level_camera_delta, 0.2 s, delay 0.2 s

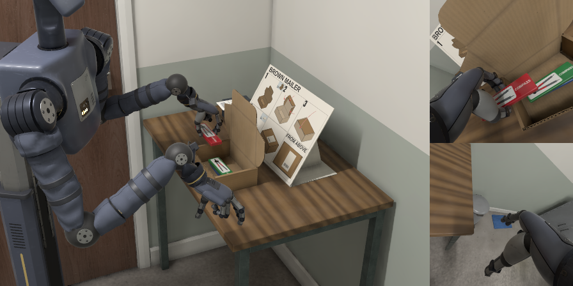R 9 1011 1363, 0 100 0, 99 0 -17, 96, tips 15 -12 123, 24 105 124, 6 106 125, -10 40 66, -21 39 59. L -27 1020 1874, 0 100 0, -92 0 -39, 37, tips 15 -21 124, 23 -73 125, 6 -73 125, -10 -43 56, -22 -41 51. Base. Camera 1140, 0 49 87, 100 0 0

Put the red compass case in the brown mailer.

R500500500t500500500i499500500m500500500r500500500l501500500 L532507417500500500485t502481496i499509498m500509498r500500500l501501501 B500500500
